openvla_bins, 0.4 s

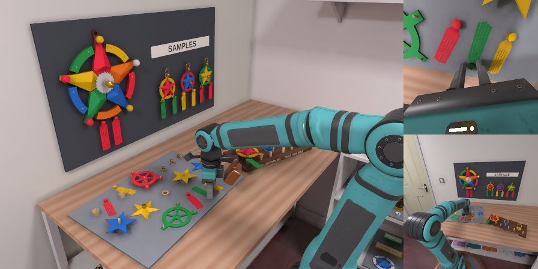R 31 211 1121, 1 90 44, 16 -43 89, 26. Camera 708, -1 -90 -44

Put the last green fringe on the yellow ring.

128 128 128 128 128 128 21
